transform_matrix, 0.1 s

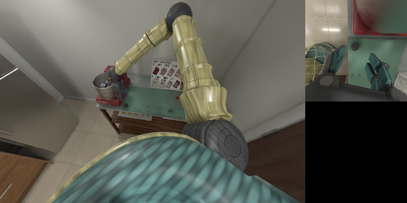R 723 -218 179, 1 -1 -100, 45 -89 1, 66. Base. Head -39 52. Camera 108 -48 841, 47 -39 -79, -64 -77 0
matrix: 0.894 0.448 0.006 0.723 0.448 -0.894 -0.011 -0.218 0.000 0.013 -1.000 0.179; gripper: 0.066
base: 0.000 0.000 0.000
head: -0.689 0.910

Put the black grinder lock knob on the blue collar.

matrix: 0.813 0.582 0.007 0.714 0.582 -0.813 -0.010 -0.218 0.000 0.012 -1.000 0.133
